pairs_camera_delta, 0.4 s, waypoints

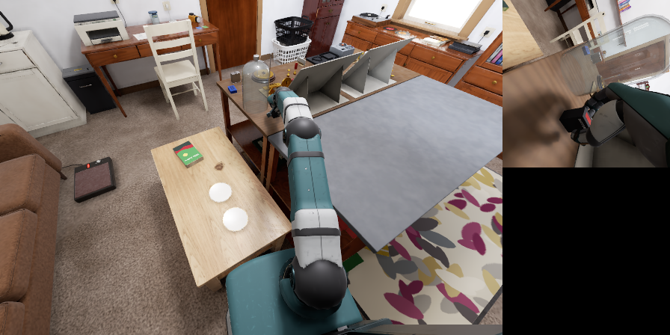R 138 -314 1046, 33 33 89, -45 -77 45, 38, tips 15 20 125, 21 73 125, 4 74 125. Base. Head -13 51. Camera 652, 0 -63 -77

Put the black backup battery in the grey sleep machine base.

position x=+2 y=+3 z=-3 rotation rx=+0.0 ry=-0.1 rz=+0.0 grip=-1 thumb thumb_x=+0 thumb_y=+0 thumb_z=-1 index index_x=+0 index_y=+0 index_z=+0 middle middle_x=+0 middle_y=+0 middle_z=+0 | base forward=+0 left=+0 turn_left=+0.0
